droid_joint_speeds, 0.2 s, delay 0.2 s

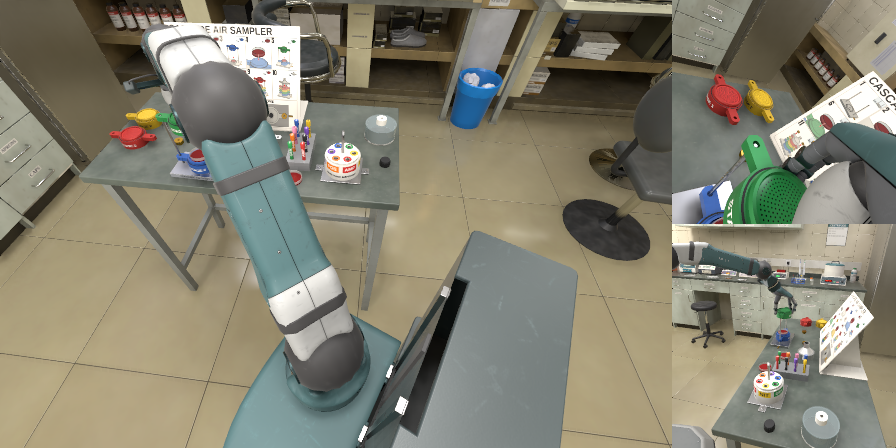R joints 28 31 74 37 5, 668 -298 971, 4 4 -100, 85 -52 1, 73, tips 15 2 125, 20 92 128, 4 89 126. Torso joints 477. Base. Head -60 52. Camera -22 108 1422, 31 -53 -79, -87 -50 0

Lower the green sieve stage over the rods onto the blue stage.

[0.00, 0.10, 0.23, -0.33, 0.00, 0.40, 0.000, 0.000, 0.000, 0.000, 0.000, 0.000, 0.000, 0.000, 0.000, 0.000, 0.000, 0.000, 0.00, 0.00, 0.00]
